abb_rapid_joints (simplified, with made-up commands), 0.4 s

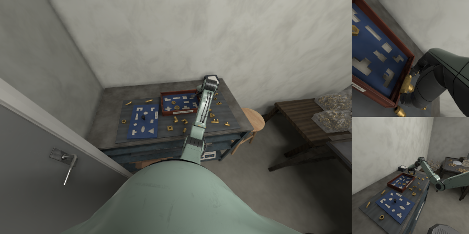R joints 20 36 87 7 -83 -29, 753 -217 909, 4 -21 -98, 99 10 2, 33, tips 19 20 148, 20 91 150, 8 54 76, -13 51 68. Torso joints 572. Base. Camera 105 -2 1544, 60 -2 -80, -3 -100 0
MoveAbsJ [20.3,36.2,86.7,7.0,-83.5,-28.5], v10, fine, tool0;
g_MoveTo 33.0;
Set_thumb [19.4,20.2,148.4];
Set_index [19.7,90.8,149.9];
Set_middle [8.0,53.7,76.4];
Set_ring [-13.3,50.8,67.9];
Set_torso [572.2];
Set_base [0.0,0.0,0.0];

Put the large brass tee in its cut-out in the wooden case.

MoveAbsJ [22.0,36.6,85.8,18.9,-86.7,-44.4], v150, fine, tool0;
g_MoveTo 18.0;
Set_thumb [20.4,36.1,145.7];
Set_index [21.2,74.5,147.9];
Set_middle [8.0,53.8,76.3];
Set_ring [-13.2,50.1,68.3];
